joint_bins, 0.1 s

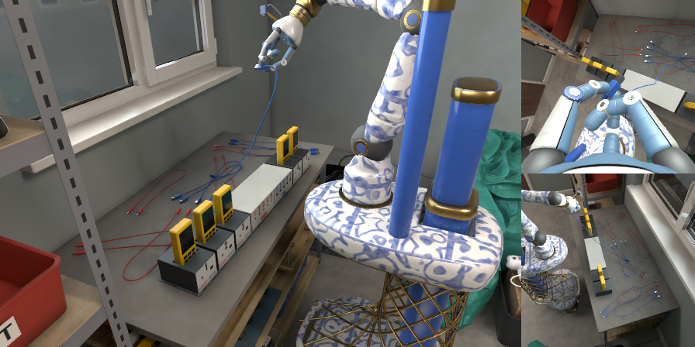R joints 20 -22 -4 108 41 81 74, 379 30 1291, 45 53 -72, -2 -80 -60, 12, tips 0 -6 144, -18 -10 95, -4 16 146. Torso joints 528. Base. Camera -118 975 1501, 43 -77 -47, -88 -47 -4

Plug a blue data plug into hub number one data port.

124 126 120 144 135 134 111 19 128 128 128 128 128 128 128 128 128 128 128 128 128
